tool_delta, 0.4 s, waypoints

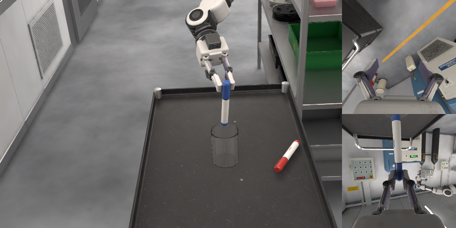R 83 528 1004, 19 36 -91, 98 0 20, 16. L 474 436 424, 0 100 0, 67 0 -75, 96. Camera 1613, -4 51 86, 100 8 0

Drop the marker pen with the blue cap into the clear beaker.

R541499518500500500484 L500500500500500500500
